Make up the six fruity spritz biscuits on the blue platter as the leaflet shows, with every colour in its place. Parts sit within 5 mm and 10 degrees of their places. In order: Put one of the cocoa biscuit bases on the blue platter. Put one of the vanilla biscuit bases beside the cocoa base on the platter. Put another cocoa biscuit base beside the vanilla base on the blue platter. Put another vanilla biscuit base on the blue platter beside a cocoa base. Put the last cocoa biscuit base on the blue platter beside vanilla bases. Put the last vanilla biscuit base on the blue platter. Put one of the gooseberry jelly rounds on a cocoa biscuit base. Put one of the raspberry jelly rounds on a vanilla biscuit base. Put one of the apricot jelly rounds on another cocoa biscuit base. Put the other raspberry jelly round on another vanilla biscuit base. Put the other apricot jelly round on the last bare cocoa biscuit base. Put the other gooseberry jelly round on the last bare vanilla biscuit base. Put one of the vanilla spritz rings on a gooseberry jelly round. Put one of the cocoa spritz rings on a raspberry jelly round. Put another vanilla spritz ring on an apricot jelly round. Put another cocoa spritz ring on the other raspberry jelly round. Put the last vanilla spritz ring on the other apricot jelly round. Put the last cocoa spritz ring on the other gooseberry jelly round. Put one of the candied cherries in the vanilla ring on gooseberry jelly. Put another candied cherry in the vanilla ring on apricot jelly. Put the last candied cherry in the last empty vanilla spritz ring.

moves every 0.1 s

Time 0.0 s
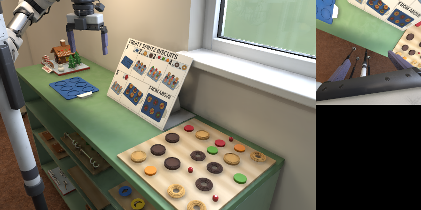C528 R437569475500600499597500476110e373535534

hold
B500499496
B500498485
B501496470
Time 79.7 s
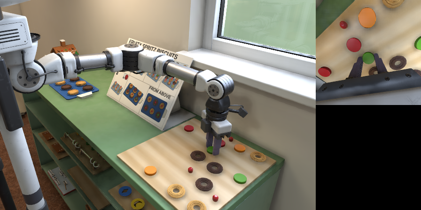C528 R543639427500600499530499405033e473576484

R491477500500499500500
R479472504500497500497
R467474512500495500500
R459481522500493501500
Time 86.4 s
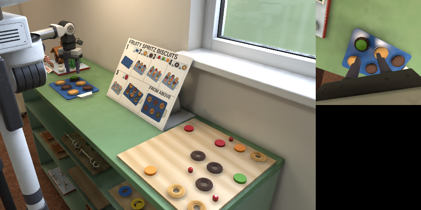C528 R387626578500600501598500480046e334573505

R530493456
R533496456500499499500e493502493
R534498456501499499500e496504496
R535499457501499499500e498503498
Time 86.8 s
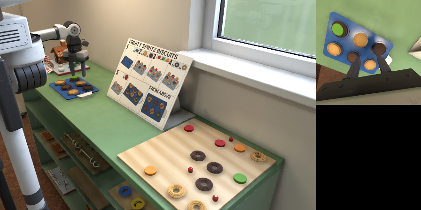C528 R400624559500600503598500481046e331573501

R535498458501499499500e502501502
R536499458501498499500
R536499458
R536499458501499499500
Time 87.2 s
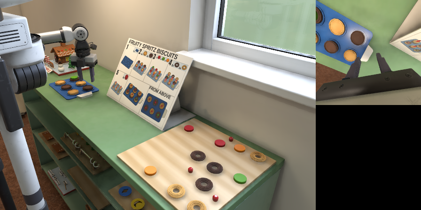C528 R415623541501600505599500483046e332573503

R537499458501499499500
R537499459501499499500
R536499459501498500500
R536499459501498500500
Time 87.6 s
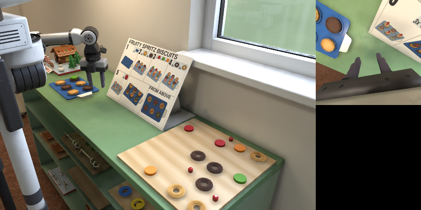C528 R431623522501600508599500486046e341571510

R536499459501499499500e534497523
R536499459501499499500e539500524
R537499460501498499500e547495524
R537498460e552492522
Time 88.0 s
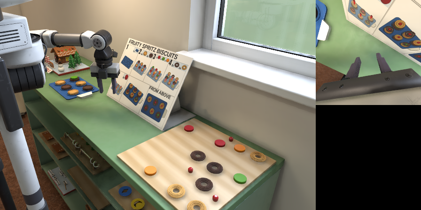C528 R446622505501600510599500488046e358569520

R537498460501499500500e556492521
R537498460502498499500
R538498461502498499500
R539499461501498499500
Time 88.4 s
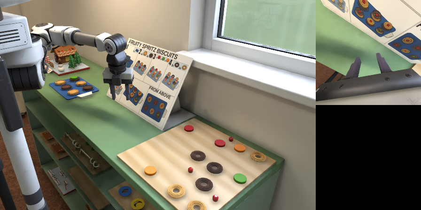C528 R462621487501599513600500491046e385565527

R540499462501498499500
R540499463502497500500
R540499464502497500500
R541500465502497499500
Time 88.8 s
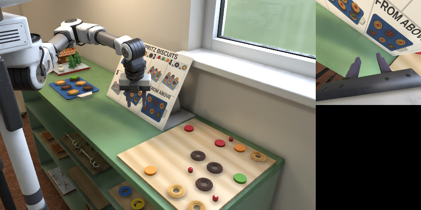C528 R479621471500599515600500495046e415561525

R543501467502496499500e562499481
R544502469503495499500e560502477
R546505473503494499500e555501474
R548506478503494499500
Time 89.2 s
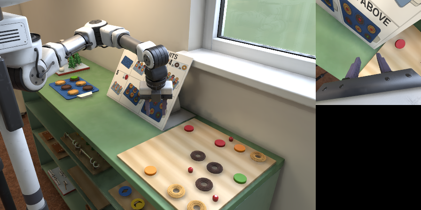C528 R498622458500598519600500502046e440560515

R550508488503494500500
R551510499503495500500
R546512512502496500500
R539512521502497499500
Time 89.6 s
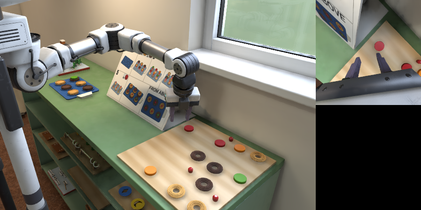C528 R519626456497597523599501510046e456562504

R527510521
R516506516
R507503509
R502501504
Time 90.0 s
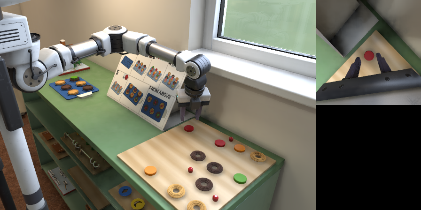C528 R527629462497597524599500512046e458563503

hold
hold
R500510501
R499521501500500501500
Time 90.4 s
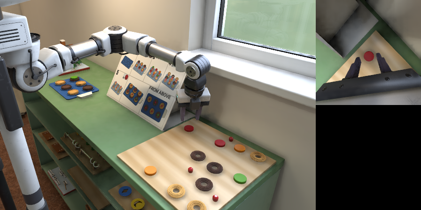C528 R527631462498597524599499512046e458564503

R499522501
R499517500
R499511500
R500507500
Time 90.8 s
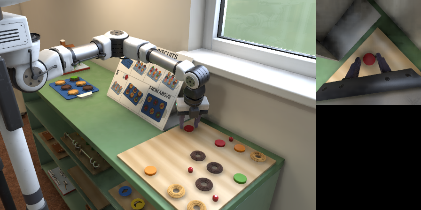C528 R526638463497597524599501512046e458568503

hold
R500501500
hold
hold
R500500500500500500497
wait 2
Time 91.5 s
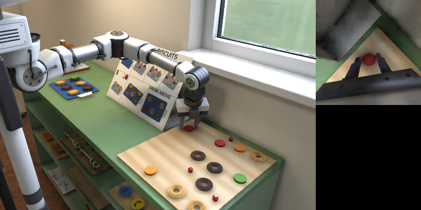C528 R527639463497597524599500512046e458568503

hold
hold
R500500500500500500497
hold
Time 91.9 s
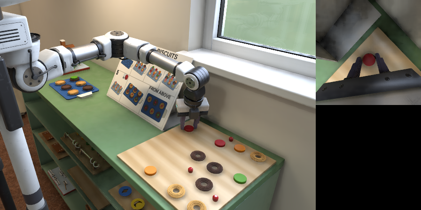C528 R527639463497597524599500512040e458568503

R500500500500500500497
hold
R500500500500500500497
hold
hold
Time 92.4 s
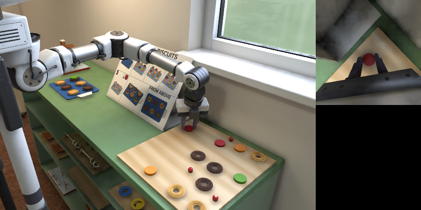C528 R527639463497597524599500512035e458568503

R500496498500500500497
R499488495
R492479487
R483472476499502499497
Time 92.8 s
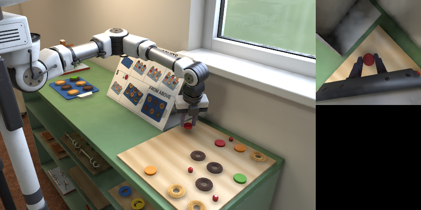C528 R524633459497597524599500511033e458566502

R471472475499504499500e491487506
R461476484498507500500e482490514
R453483498498508501497e471491522
R451487511498509500500e461494528
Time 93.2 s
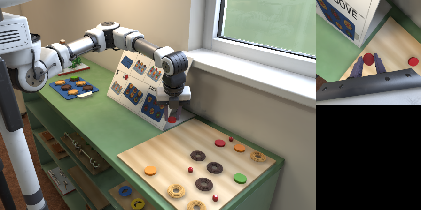C528 R507623454501598522600499501031e451561508

R450492520498509501500
R452495527498508501500
R454498531498507501500
R455500534499506501500
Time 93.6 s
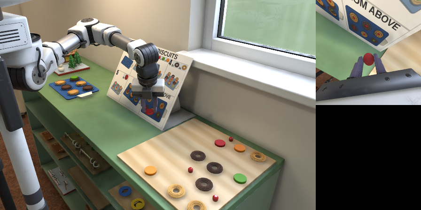C528 R487621466503598519599499489031e429559521

R457500536499506501500
R459501537500505501500
R459502538500504501500e432507509
R460502539500504501500
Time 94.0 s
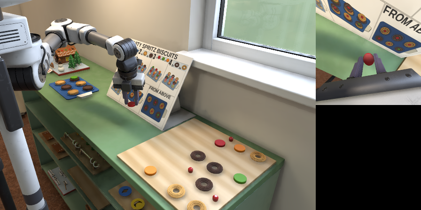C528 R469622482504598518598499481031e401561527

R461502540500504501500
R461502540500504500500
R462502540500504500500
R462502541501504501500e437507481
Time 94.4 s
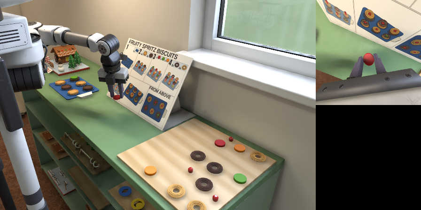C528 R453623500505598518597499475031e370564524

R463502541501503501500e442509478
R463501541501503500500
R463501542501503500500
R463502542501503501500
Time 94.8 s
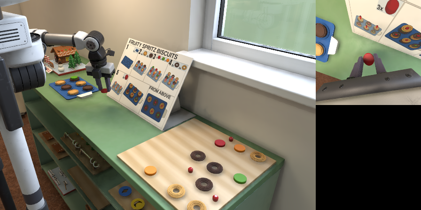C528 R437623518506598519596499471031e346567513

R464501542501504500500
R464501542501504500500e470508474
R464500542501503500500
R465500543501503500500
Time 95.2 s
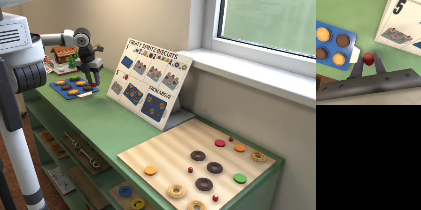C528 R422624536508598519594499466031e332570502

R465500543502503500500
R466500543502503500500
R467500544502503500500
R468501546502503500500e497507496
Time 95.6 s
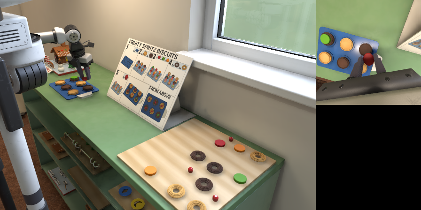C528 R408624555509597521592500461031e326571496

R471503545501502500500
R474506543501501500500
R481508536501501500500
R488508525
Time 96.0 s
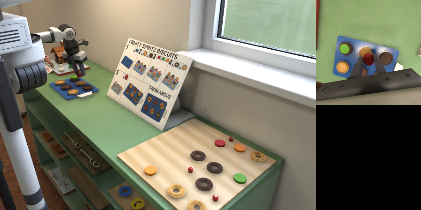C528 R398626572510597521591499459031e327574497

R494505514
hold
R501500501
hold
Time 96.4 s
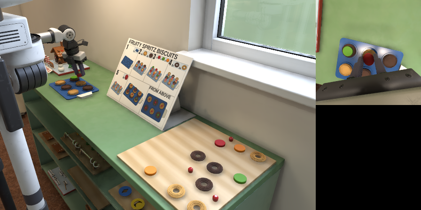C528 R397627575510597522591500459031e328574498

hold
R500510499
R500520499
R500521500
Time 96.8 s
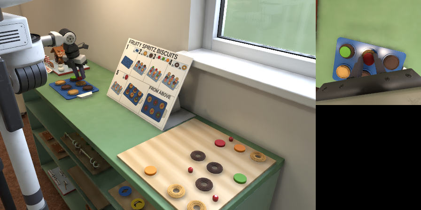C528 R397633574510597522591500459031e328576498

R500516499
R500510499501500500500
R500507500
hold
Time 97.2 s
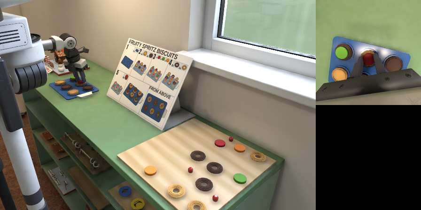C528 R397637574510597523591500459031e328579498

hold
hold
R499500500500500500515
hold
R500500500
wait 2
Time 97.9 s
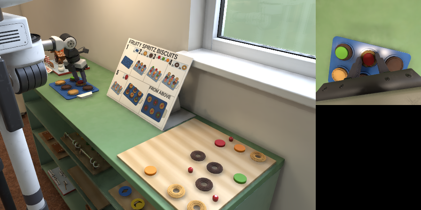C528 R397637574510597523591500459046e328579498

hold
R500495500
R501487500
R505479496499501501500
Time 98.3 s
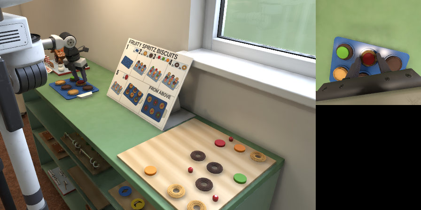C528 R397634574510597523591500459046e328578498

R512473489498502501500e502488503
R520475478497504501500
R526484466497506502500
R530492457496508502500
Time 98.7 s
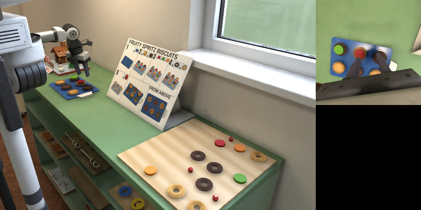C528 R405625565509598519589500454046e329572499

R530496454495508502500
R530497453495508502500
R530499453495508503500
R530499453496508503500
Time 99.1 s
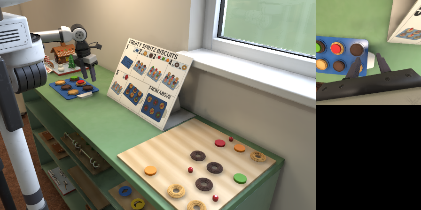C528 R417623545507599511583501444046e331569502

R529500453496508502500e514500513
R529500453496508502500e516501515
R529500453496508502500e520496517
R529500453497508502500e524495519
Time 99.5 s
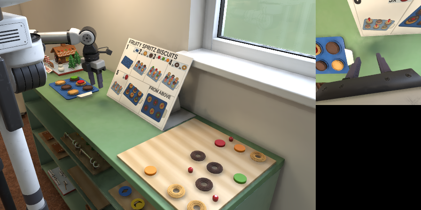C528 R430623524504600506575501434046e338567508

R529500453497508502500
R529500453497508502500
R528500452497508502500
R528500452497508502500
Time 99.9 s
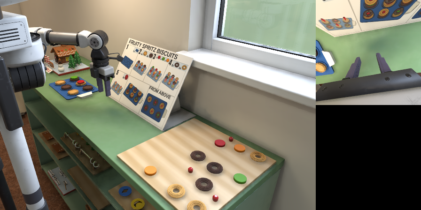C528 R442623504501600502567501426046e352565517

R528500453497508502500
R527500453498508502500
R527500452498508502500
R527500452498508501500
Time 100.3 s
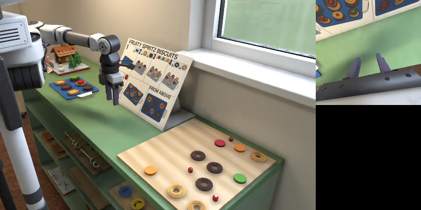C528 R453623483498600499557501418046e375563525

R527500452498508501500
R526500452499508501500
R526500452499508500500
R526500452499508500500
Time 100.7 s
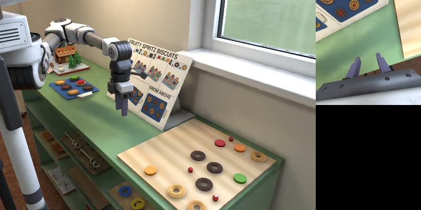C528 R464623462496600498547500412046e403561527

R525500451499508500500
R525501451500508499500
R525501451500508499500
R524501451500509499500
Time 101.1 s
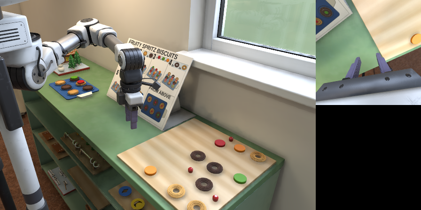C528 R475623441496600499536501407046e432559519

R523502451500509499500
R523503450500509498500
R523504450500508498500
R520506452500508498500
